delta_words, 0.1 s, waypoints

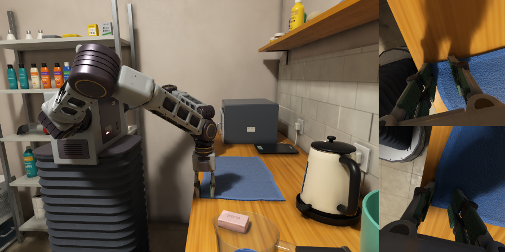R 47 413 788, 1 100 -1, 100 -2 -10, 37. L 83 413 1194, 1 100 0, 100 -2 -9, 36. Camera 434, -1 21 98, 100 3 0

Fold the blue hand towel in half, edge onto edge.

R down 8 tipaway 0 close 4 L down 10 tipleft 1 open 1
